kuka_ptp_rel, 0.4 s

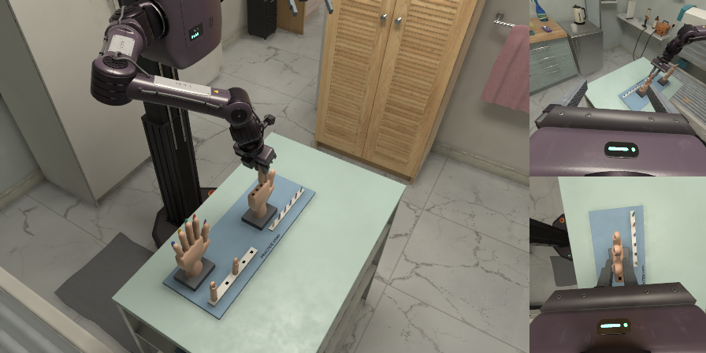R joints 101 56 -117 99 -57 17 -133, 491 -221 223, 1 34 -94, 100 -4 0, 17. L joints -38 67 71 143 -56 19 -82, 416 218 518, 64 -65 -41, -69 -72 5, 110. Torso joints 916. Base. Camera 968 -987 1107, -36 60 -71, 86 52 0

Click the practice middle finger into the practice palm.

R: PTP_REL {A1 -1.10, A2 -0.39, A3 -0.21, A4 -0.57, A5 0.95, A6 -0.48, A7 -0.26}
R: GRIP(0.0)
L: PTP_REL {A1 -0.02, A2 0.04, A3 -0.06, A4 -0.10, A5 0.04, A6 0.00, A7 -0.07}
